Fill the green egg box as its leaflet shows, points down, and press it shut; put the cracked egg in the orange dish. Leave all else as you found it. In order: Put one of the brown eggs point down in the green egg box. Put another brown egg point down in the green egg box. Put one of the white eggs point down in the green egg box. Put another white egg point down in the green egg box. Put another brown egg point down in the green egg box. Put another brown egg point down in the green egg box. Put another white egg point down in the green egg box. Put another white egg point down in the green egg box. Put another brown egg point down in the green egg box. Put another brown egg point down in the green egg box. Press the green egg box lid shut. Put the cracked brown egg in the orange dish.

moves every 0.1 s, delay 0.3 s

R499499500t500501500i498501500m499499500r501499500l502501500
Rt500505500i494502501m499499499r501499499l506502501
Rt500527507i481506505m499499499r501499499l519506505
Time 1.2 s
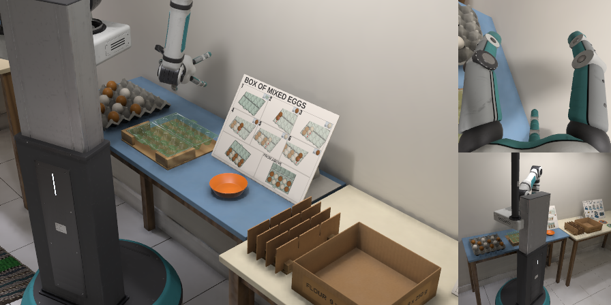C530 R465729792511529595598512485158t500410647i585472647m553573647r447573647l415472647e466609731

Rt500532507i481506505m498498500r502498500l519506505
Rt500532505i481506504m497496500r503496500l519506504
Rt500536498i481506502m497495500r503495500l519506502
Rt500538492i481506501m497495500r503495500l519506501
Rt500537487i481506499m496495500r504495500l519506499
Rt500534480i485505498m496495500r504495500l515505498
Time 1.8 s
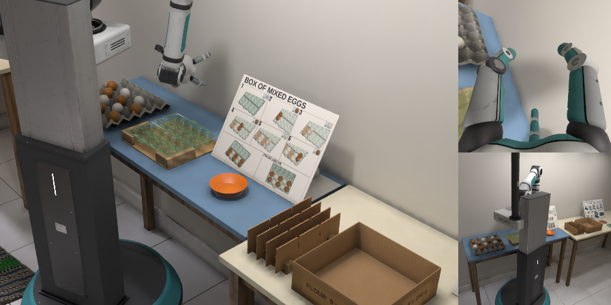C530 R465729792511529595598512485138t500441654i566478652m550570646r450570646l434478652e466609731

Rt500530477i489504498l511504498
Rt500523482i492503497m499498500r501498500l508503497
Rt500518487i493502497l507502497
Rt500515489i494502497l506502497
Rt500514488i496501498l504501498
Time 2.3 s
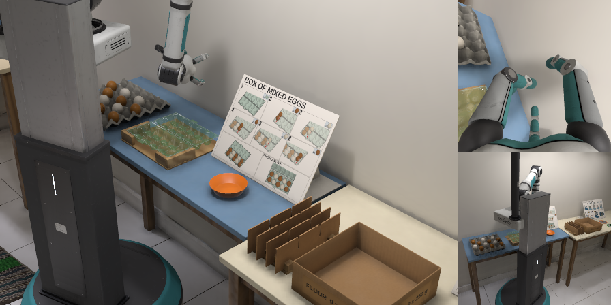C530 R465729792511529595598512485088t500497633i541486651m545562646r455562646l459486651e466609731

Rt500514482
Rt500509483
hold
hold
hold
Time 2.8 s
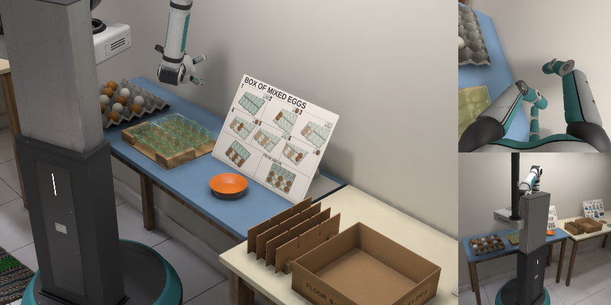C530 R465729792511529595598512485100t500523612i534489647m545561646r455561646l466489647e466609731

Rt500500499 B499500501
B493499504
R498499500t500500501 B483498510
B472497518
B461496525
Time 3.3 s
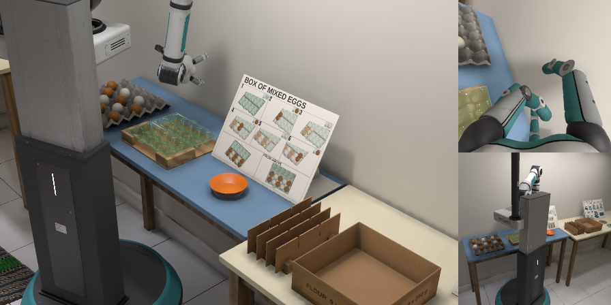C530 R465729792511529595598512485104t500528599i533489647m545561646r455561646l467489647e466609731

B452495530
B445494534
B439493538
B435493541
B434492542
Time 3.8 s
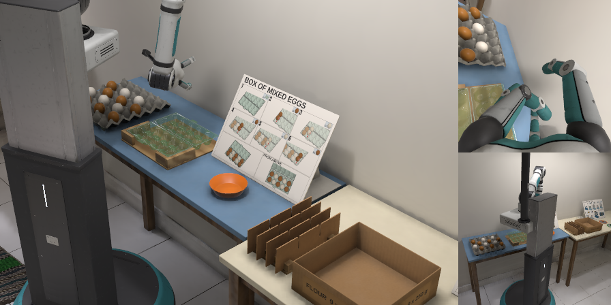C530 R452729780503529596599512494104t500528600i533489647m545561646r455561646l467489647e460609721

B435492542
B437492540
B442493537
B449494533
B457496528
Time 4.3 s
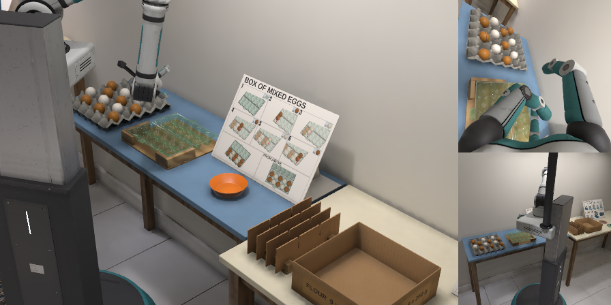C530 R432729757488529595599512509104t500528600i533489647m545561646r455561646l467489647e450609701

B466497522
B476498515
B488499508
hold
hold
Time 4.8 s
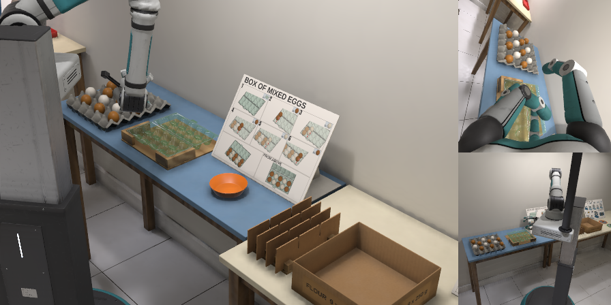C530 R421729739478529593597512519104t500528600i533489647m545561646r455561646l467489647e444609684

hold
hold
R498499499
R494497502499497502500
R488495505498493504500
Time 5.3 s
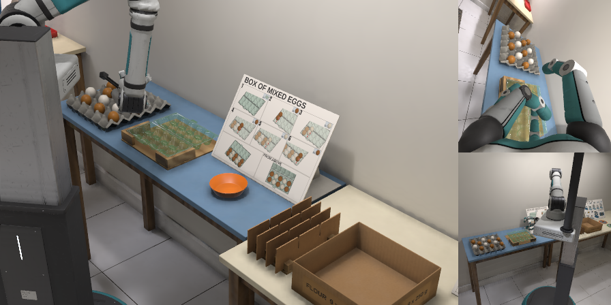C530 R421729739477529593597512520104t500528600i533489647m545561646r455561646l467489647e443609682

R481492508497489506500
R476490509496486507500
R474489508494484507500
R473490506493484507500
R473491504492484507500
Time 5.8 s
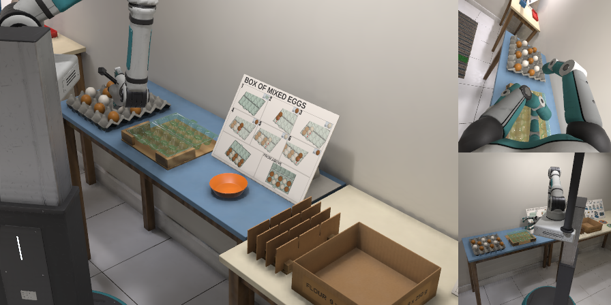C530 R414726741464531588593519531103t500528601i533489647m545561646r455561646l467489647e441606685

R475491503491484506500
R476492501490484504500
R477493499489485503500
R478493497489485503500
R480493496488485502500
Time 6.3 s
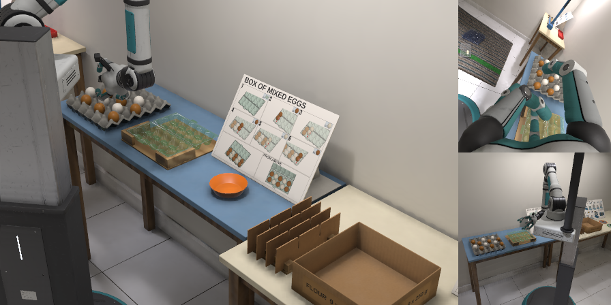C530 R400722743437537568578536552104t500528600i533489647m545561646r455561646l467489647e432598695

R482494495487485500500
R483494495487486498500
R485494494487487497500
R487494493487487496500
R490495494487488494500
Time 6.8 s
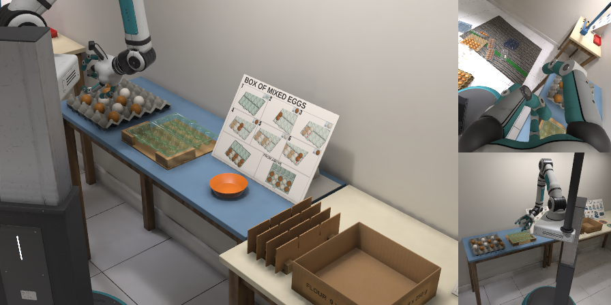C530 R389719740422546542562549561103t500528600i533489647m545561646r455561646l467489647e421590702

R492495494487488493500
R493495494487489491500
R495495495488490490500
R498494497489490488500
R500493498490491487500
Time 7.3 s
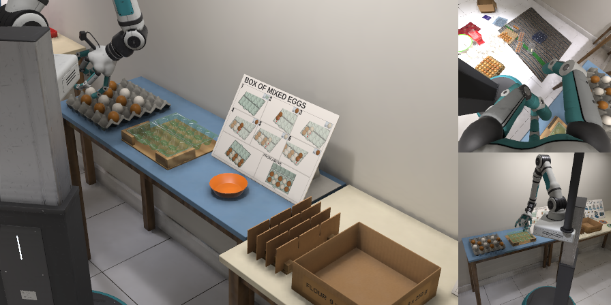C530 R383717736422562507553559560104t500528600i533489647m545561646r455561646l467489647e408583706

R501492500491492486500
R502492501492492485500
R504491504493493484500
R505490506494494483500
R505488509496494482500
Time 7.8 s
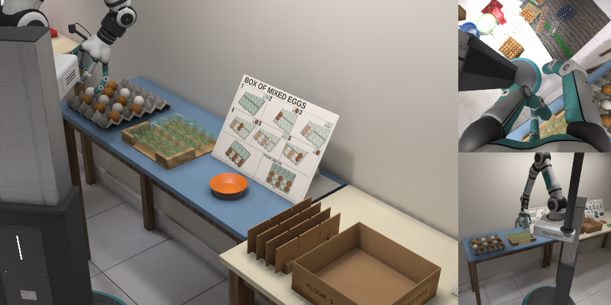C530 R383714735440578483558557558104t500528600i533489647m545561646r455561646l467489647e394576705

R505486512499495482500
R505485514501496482500
R505484516502496482500
R503482519504497482500
R501479522506497482500
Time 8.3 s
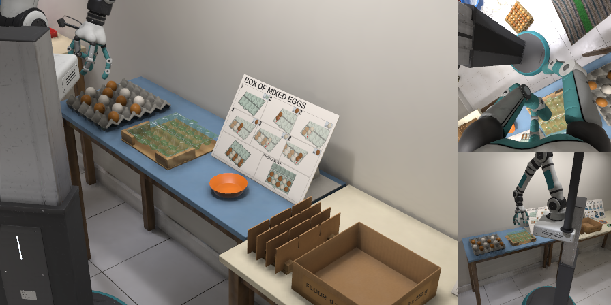C530 R386708740471592472568540562104t500528600i533489647m545561646r455561646l467489647e382571700

R500477524508498483500
R498476525509498484500
R496474526511498485500
R493472527513499486500
R490470528514499488500
